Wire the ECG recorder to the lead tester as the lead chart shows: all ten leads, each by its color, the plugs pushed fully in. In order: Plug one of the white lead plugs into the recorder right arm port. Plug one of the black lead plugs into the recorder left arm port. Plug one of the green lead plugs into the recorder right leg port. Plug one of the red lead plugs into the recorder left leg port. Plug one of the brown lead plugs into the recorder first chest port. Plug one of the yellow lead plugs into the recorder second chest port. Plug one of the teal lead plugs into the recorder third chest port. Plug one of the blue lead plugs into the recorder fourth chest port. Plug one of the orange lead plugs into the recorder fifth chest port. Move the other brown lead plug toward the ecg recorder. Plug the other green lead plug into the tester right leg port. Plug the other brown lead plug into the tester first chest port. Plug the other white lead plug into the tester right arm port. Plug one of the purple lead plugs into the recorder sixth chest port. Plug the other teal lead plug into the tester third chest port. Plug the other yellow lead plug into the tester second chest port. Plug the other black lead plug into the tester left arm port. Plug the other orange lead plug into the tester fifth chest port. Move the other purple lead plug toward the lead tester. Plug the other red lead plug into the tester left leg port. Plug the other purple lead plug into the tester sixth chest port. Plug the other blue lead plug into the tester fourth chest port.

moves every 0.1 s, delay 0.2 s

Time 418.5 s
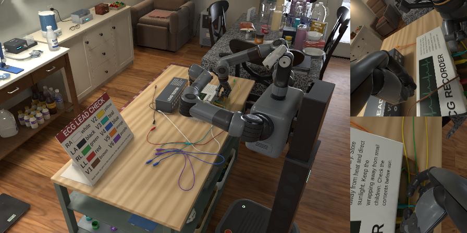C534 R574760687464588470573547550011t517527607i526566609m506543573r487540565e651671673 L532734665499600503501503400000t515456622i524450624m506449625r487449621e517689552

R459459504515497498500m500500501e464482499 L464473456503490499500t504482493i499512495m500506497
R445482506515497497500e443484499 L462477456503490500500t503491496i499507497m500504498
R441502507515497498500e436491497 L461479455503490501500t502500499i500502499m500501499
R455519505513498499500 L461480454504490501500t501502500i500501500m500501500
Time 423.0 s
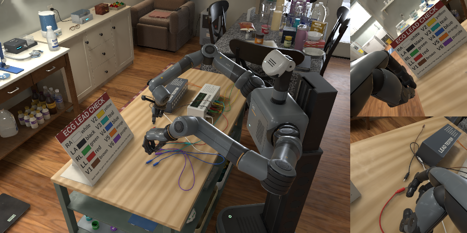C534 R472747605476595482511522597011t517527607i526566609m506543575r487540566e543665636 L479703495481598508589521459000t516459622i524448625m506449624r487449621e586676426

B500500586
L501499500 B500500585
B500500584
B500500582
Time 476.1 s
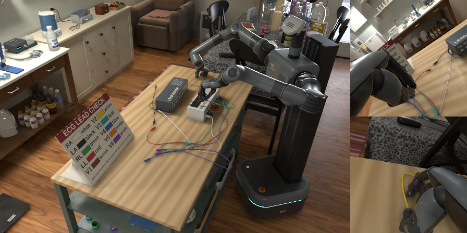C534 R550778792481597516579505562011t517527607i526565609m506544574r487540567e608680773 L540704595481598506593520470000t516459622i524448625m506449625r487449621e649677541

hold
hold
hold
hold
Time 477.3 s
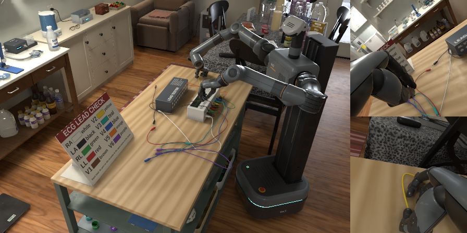C534 R550778792481597516579505562011t517527607i526565609m506544574r487540567e608680773 L540704595481598506593520470000t516459622i524448625m506449625r487449621e649677541

hold
hold
Rt500500501
hold
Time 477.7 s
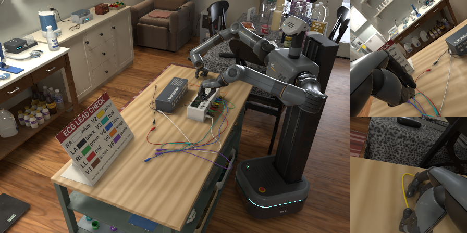C534 R550778792481597516579505562011t517527607i526565609m506544574r487540567e608680773 L540704595481598506593520470000t516459622i524448625m506449625r487449621e649677541

hold
hold
hold
Ri500502501
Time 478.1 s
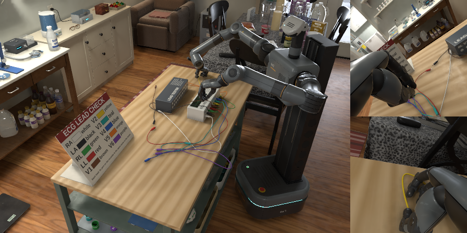C534 R550778792481597516579505562011t517527608i526565609m506544574r487540567e608680773 L540704595481598506593520470000t516459622i524448625m506449625r487449621e649677541

hold
hold
hold
R499499498t499499500
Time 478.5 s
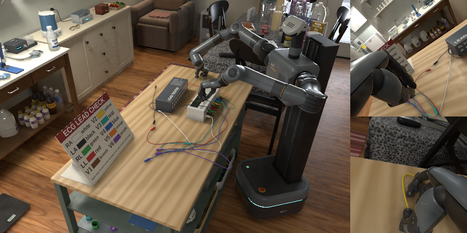C534 R550778792481597516579505562011t517527608i526566609m506544574r487540567e608680773 L540704595481598506593520470000t516459622i524448625m506449625r487449621e649677541

R499497495
R498493494t500499500
R498490494i500499499
R496489497t501500500
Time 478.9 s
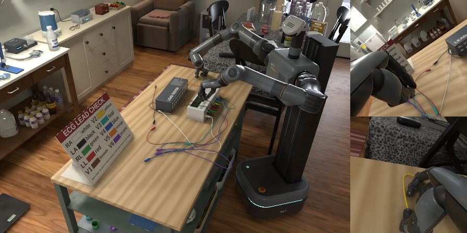C534 R549778791481597516579505562012t517527608i526567610m506544574r487540567e608680773 L540704595481598506593520470000t516459622i524448625m506449625r487449621e649677541

R491487499
R480483492501500501500t500501500
R469479480501500502500
R461479472501500503500e474497480
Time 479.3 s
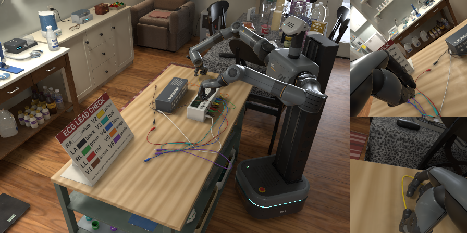C534 R547773790481597516579505562012t517526608i526566609m506544574r487540567e609679773 L540703595481598506593520470000t516459622i524448625m506449625r487449621e649677541

R458483469501501503500
R459494470501501504500
R464507474501500503500
R475518482
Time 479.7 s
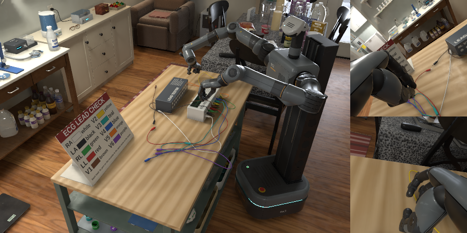C534 R531764779477596518579508561011t517527608i526566609m506544574r487540567e599678765 L540704595481598506593520470000t516459622i524448625m506449625r487449621e649677541

R487523491500500502500
R496516497 Li500503499
hold
hold
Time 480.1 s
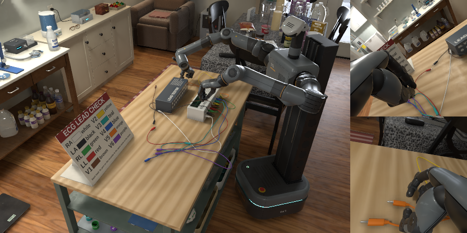C534 R520770771475595519579509561011t517527608i526566609m506544574r487540567e589684756 L539704595481598506593520470000t516459622i524448625m506449625r487449621e649677541

hold
R502501504
R504503508
R505504511500499500500
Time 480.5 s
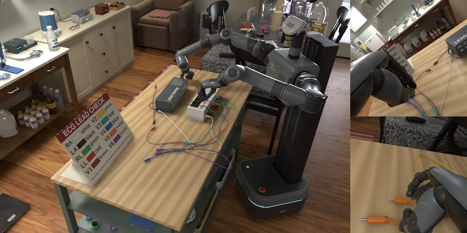C534 R520772771474595518579510561011t517527608i526566609m506544574r487540567e588685756 L540703595481598506593520470000t516459622i524448625m506449625r487449621e649677541

R505504510
R503506505
R501507501
R501505501
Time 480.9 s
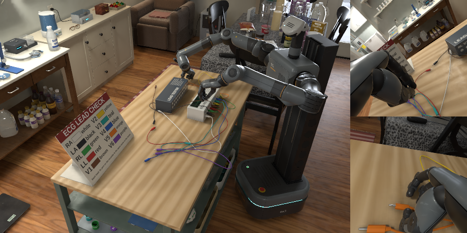C534 R521773774473595518578510562011t517527608i526566609m506544574r487540567e590685758 L540704595481598506593520470000t516459622i524448625m506449625r487449621e649677541

R502502503
R503499504
R504497504 Li500502499
R503497504
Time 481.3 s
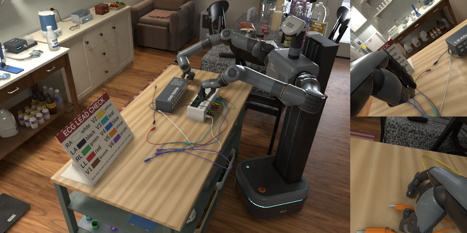C534 R522775775473595518578510562011t517527608i526566609m506544574r487540567e590686758 L539704595481598506593520470000t516459622i524448625m506449625r487449621e649677541

R502498504
R502499504
R503500504 Li500502500
R503501504
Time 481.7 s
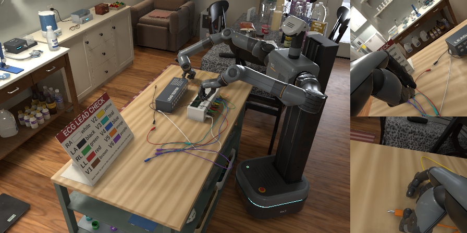C534 R523774777473595518578510562011t517527608i526566609m506544574r487540567e591685760 L540704595481598506593520470000t516459622i524448625m506449625r487449621e649677541

R503501504
R503502503
R503503503
R503503504
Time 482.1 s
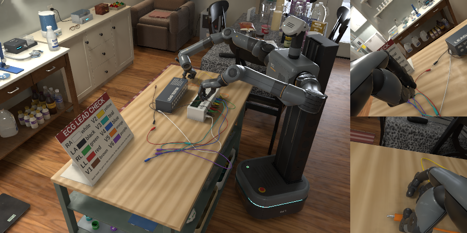C534 R524775779473595518578510562011t517527608i526566609m506544574r487540567e592685761 L540704595481598506593520470000t516459622i524448625m506449625r487449621e649677541

R502502504
R502501504
R503501504
R503500504 Lt501497499
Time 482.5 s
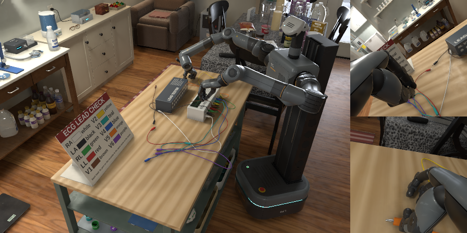C534 R526776780473595518578510562011t517527608i526566609m506544574r487540567e593685762 L540704595481598506593520470000t516459623i524448625m506449625r487449621e649677541

R503499504 Li500503499
R503500504
R502501503
hold
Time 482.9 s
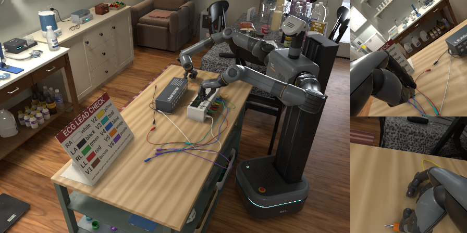C534 R527776782473595518578510562011t517527608i526566609m506544574r487540567e594685763 L540704595481598506593520470000t516458622i524448625m506449625r487449621e649677541

R501500501
hold
Li500502499
hold
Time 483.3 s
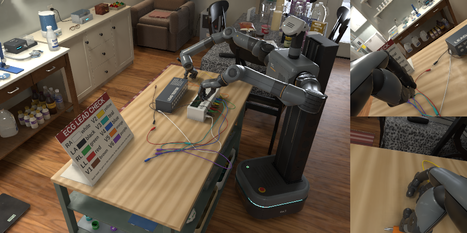C534 R527776783473595518578510562011t517527608i526566609m506544574r487540567e594685763 L540704595481598506593520470000t516459622i524448625m506449625r487449621e649677541

R500502499
R500504499
R500506499
R500500500
hold
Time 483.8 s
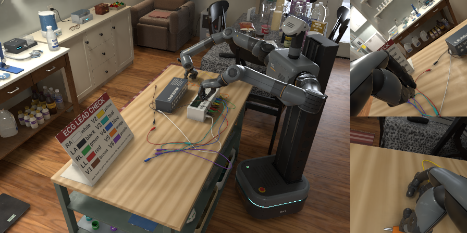C534 R527777783473595518578510562011t517527608i526566609m506544574r487540567e594685763 L540704595481598506593520470000t516458622i524448625m506449625r487449621e649677541

hold
Lt501498499
hold
hold
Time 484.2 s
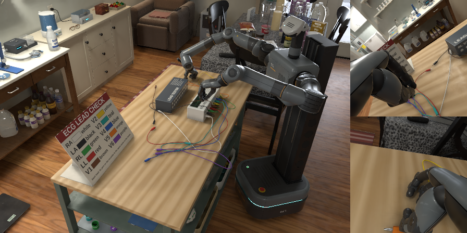C534 R527777783473595518578510562011t517527608i526566609m506544574r487540567e594685763 L539704595481598506593520470000t516458622i524448625m506449625r487449621e649677541

Rt500501500i500498500
Rt500504500i500495500
R500500499501501500500
Ri500495500
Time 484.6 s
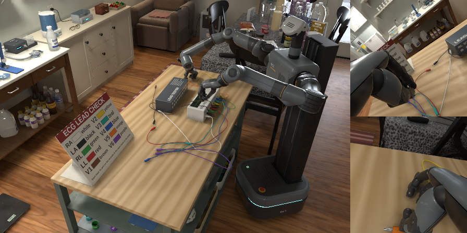C534 R527777783473595518578510562011t517527608i526566609m506544574r487540567e594685763 L540704595481598506593520470000t516459622i524448625m506449625r487449621e649677541

R500501500500500500500t500502500i500495500
Ri500495500
Rt500502500i500495500
Rt500503500i500495500
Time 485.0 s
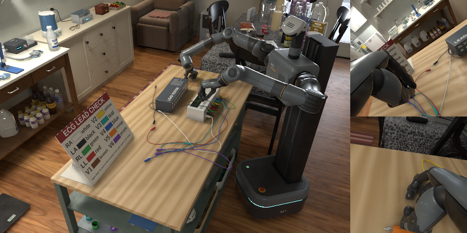C534 R527777783473594519579510561004t518531608i525560609m506544574r487540567e594685763 L540704595481598506593520470000t516459622i524448625m506449625r487449621e649677541

Rt499504500i499495500
Rt500504500i500495500
Rt500504500
R500500500t500505500
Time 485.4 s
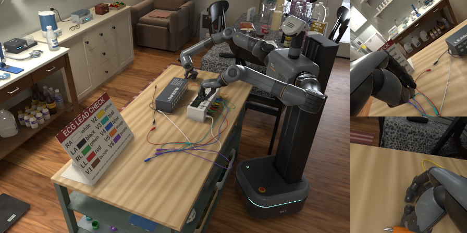C534 R527777783473595519578510561000t518534608i524553609m506544574r487540567e594685763 L540704595481598506593520470000t516459622i524448625m506449625r487449621e649677541

Rt500505500
Rt500502499
Rt501502498i500497498m500500499r500500499
Rm500500498r500500498
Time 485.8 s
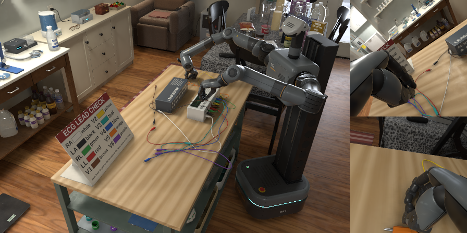C534 R527777783473595519578510561000t517539609i524551610m506544574r487540567e594685763 L540704595481598506593520470000t516459622i524448625m506449625r487449621e649677541

Rt500500499i500500499
Rt500494500i501508500m500500501r500501500
Rt500489500i501514500m500500502r500500502
Rt500489501i501513500 Lt501498500
Ri501508500
Rt500497500
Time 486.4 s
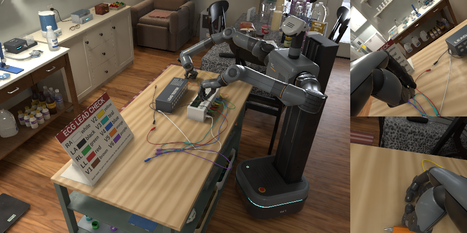C534 R527777783473595519578510561000t517534607i525557609m506544574r487541566e594685763 L540704595481598506593520470000t516459622i524448625m506449625r487449621e649677541

hold
hold
R500498500
R500495500
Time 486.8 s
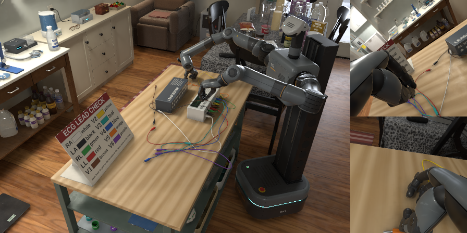C534 R527777783473595519578510561011t517527608i526565609m506544575r487540567e594685763 L540704595481598506593520470000t516459623i524448625m506449625r487449621e649677541

R499492499
R499489498
R497489496
R496491494
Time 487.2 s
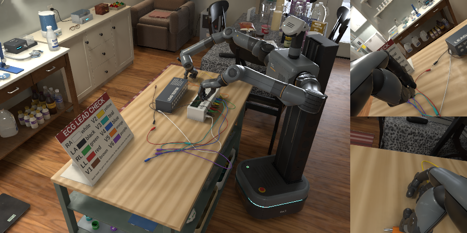C534 R527775783473595519578510561011t517527608i526565609m506544575r487540567e595684763 L540704595481598506593520470000t516459623i524448625m506449625r487449621e649677541

R497494495
hold
hold
hold
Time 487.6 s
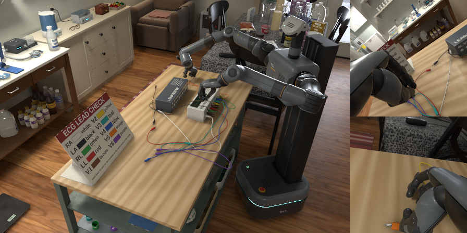C534 R526771781473595519578510561011t517527608i526565609m506544575r487540567e595683763 L540704595481598506593520470000t516459623i524448625m506449625r487449621e649677541

R498486498
R495473494
R489479483
R484495474500499500500
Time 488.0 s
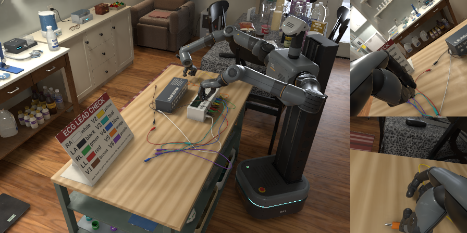C534 R525767780473595518578510561011t517527608i526565609m506544575r487540567e595682763 L539704595481598506593520470000t516459623i524448625m506449625r487449621e649677541

R486515479
R493527490
R499521498
hold
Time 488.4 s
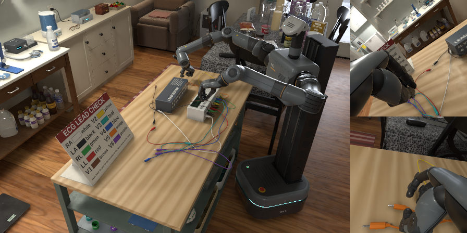C534 R520768772473595518578510562011t517527608i526565609m506544575r487540567e591682758 L539704595481598506593520470000t516459623i524448625m506449625r487449621e649677541

hold
R500499500
hold
hold
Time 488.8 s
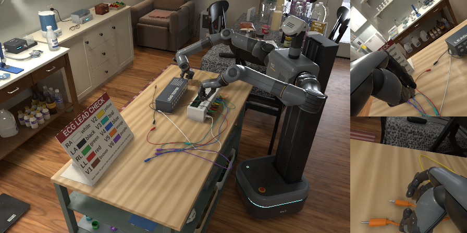C534 R520771772473595518578510562011t517527608i526565609m506544575r487540567e589685757 L540703595481598506593520470000t516459623i524448625m506449625r487449621e649677541

R501502502
R502503503
R503503504499501500500
R502503504
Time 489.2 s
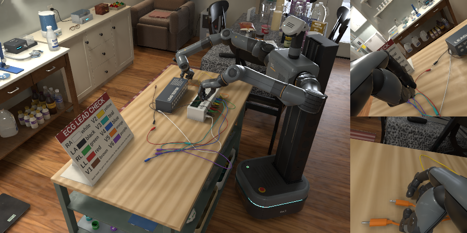C534 R520772772473595518578510562011t517527608i526565609m506544575r487540567e589685757 L540704595481598506593520470000t516459623i524448625m506449625r487449621e649677541

R502504504
R501504502
R501505501
R500505500
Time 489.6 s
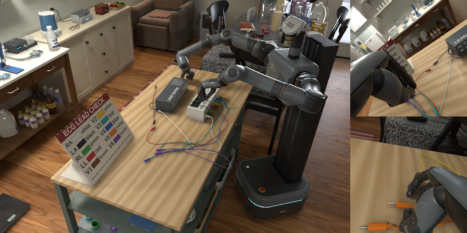C534 R521774774473595518578511561011t517527608i526565609m506544575r487540567e590686758 L540704595481598506593520470000t516459623i524448625m506449625r487449621e649677541

R500506500
R500506500
R500505500
R500505499
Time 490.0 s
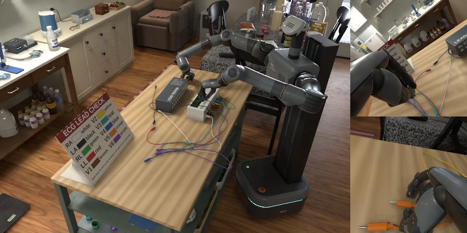C534 R521776774473595518578511561011t517527608i526565609m506544575r487540567e589687758 L540704595481598506593520470000t516459623i524448625m506449625r487449621e649677541

R501505499
R501505500
R500500500
hold
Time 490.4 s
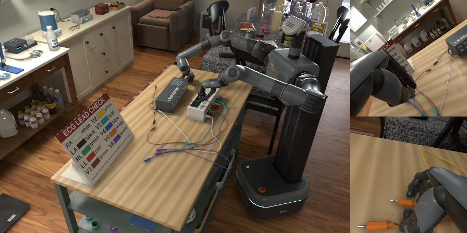C534 R521778774473595518578511561011t517527608i526565608m506544575r487540567e589688757 L540703595481598506593520470000t516459623i524448625m506449625r487449621e649677541

Ri500501501
hold
hold
hold
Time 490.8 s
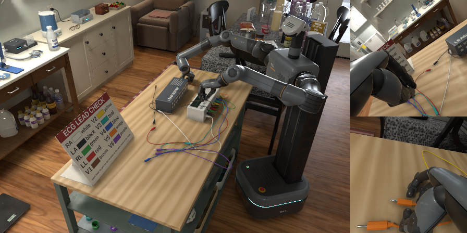C534 R521778774473595518578511561011t517527608i526565609m506544575r487540567e589688757 L540704595481598506593520470000t516459623i524448625m506449625r487449621e649677541

Ri500501501 Lt500498499
Rt500502500i500498500
R500500500500501499500t500505500i500495500
R500500500501501499500
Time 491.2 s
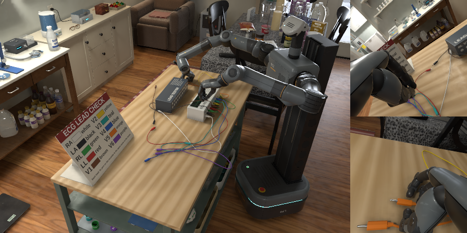C534 R521778774473595518578511561011t517527608i526565609m506544575r487540567e589688757 L540704595481598506593520470000t516459622i524448625m506449625r487449621e649677541

Ri500495500
R500500500i500495500
Rt500501500i500495500
Rt500502500i500495500
